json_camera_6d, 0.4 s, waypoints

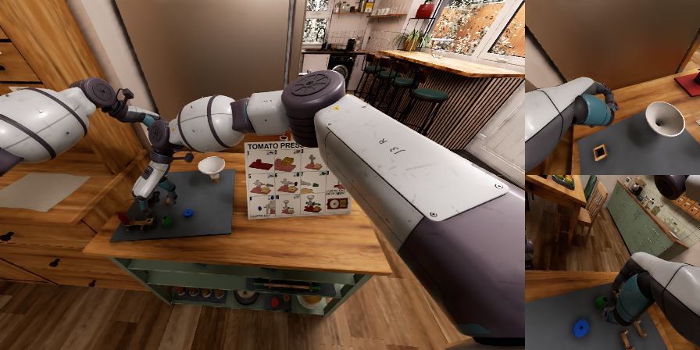R -352 112 617, 0 75 66, -64 51 -57, 29, tips 21 24 153, 22 92 155, 9 54 93. L -409 -138 732, 36 79 49, -1 53 -85, 0, tips 45 -95 117, 41 -136 150, 7 -50 80. Base. Head -10 41. Camera 594, 0 -76 -65
{"right": {"position": [-0.352, 0.112, 0.617], "rotation": [0.765, 0.426, -0.483, -0.644, 0.505, -0.575], "gripper": 0.029, "thumb": [0.021, 0.024, 0.153], "index": [0.022, 0.092, 0.155], "middle": [0.009, 0.054, 0.093]}, "left": {"position": [-0.409, -0.138, 0.732], "rotation": [0.932, -0.300, -0.205, -0.014, 0.533, -0.846], "gripper": 0.000, "thumb": [0.045, -0.095, 0.117], "index": [0.041, -0.136, 0.150], "middle": [0.007, -0.050, 0.080]}, "base": [0.000, 0.000, 0.000], "head": [-0.167, 0.714]}

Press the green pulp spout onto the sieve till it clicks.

{"right": {"position": [-0.361, 0.129, 0.625], "rotation": [0.753, 0.436, -0.493, -0.659, 0.493, -0.568], "gripper": 0.029, "thumb": [0.021, 0.023, 0.153], "index": [0.022, 0.092, 0.155], "middle": [0.009, 0.054, 0.093]}, "left": {"position": [-0.409, -0.138, 0.731], "rotation": [0.932, -0.300, -0.205, -0.014, 0.534, -0.846], "gripper": 0.000, "thumb": [0.044, -0.096, 0.117], "index": [0.040, -0.135, 0.150], "middle": [0.007, -0.050, 0.080]}, "base": [0.000, 0.000, 0.000], "head": [-0.167, 0.714]}
